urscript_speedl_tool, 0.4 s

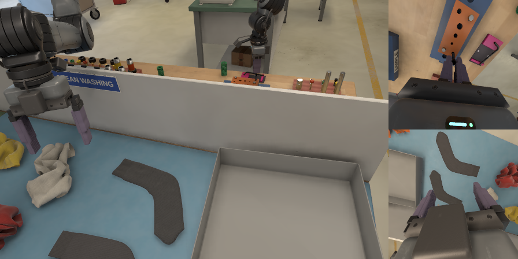R -300 341 376, 4 97 -24, -99 0 -16, 94. L 221 603 1048, 1 100 1, 9 -1 100, 11. Base. Camera 727, -6 66 75, 100 9 0

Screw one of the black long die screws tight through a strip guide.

speedl(in_tool([0.000, 0.000, 0.000, 0.00, 0.00, 0.00]), a=5) # right
rq_move(0) # right
speedl(in_tool([0.005, -0.005, 0.000, 0.00, 0.00, 0.00]), a=5) # left
rq_move(255) # left
set_base([0.000, 0.000, 0.000])
